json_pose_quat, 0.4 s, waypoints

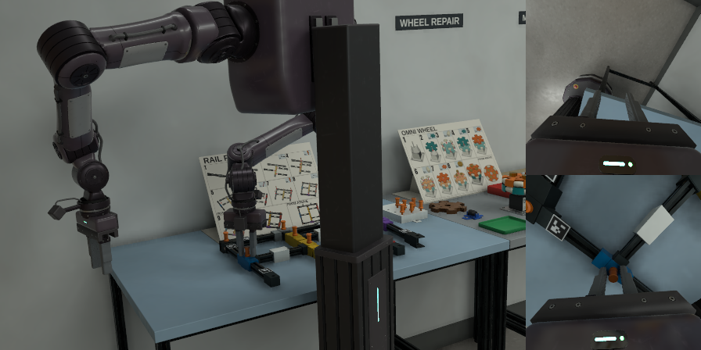R 274 -59 46, 0 -1 -100, -94 -34 0, 25. L 300 395 151, 0 0 -100, 98 -17 0, 44. Base. Camera -786 1098 602, 63 -74 -21, -77 -64 -6
{"right": {"position": [0.274, -0.059, 0.046], "rotation": [0.002, 0.820, -0.572, 0.002], "gripper": 0.025}, "left": {"position": [0.300, 0.395, 0.151], "rotation": [0.002, 0.766, 0.643, 0.000], "gripper": 0.044}, "base": [0.000, 0.000, 0.000]}

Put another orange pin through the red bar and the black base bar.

{"right": {"position": [0.275, -0.059, 0.053]}}
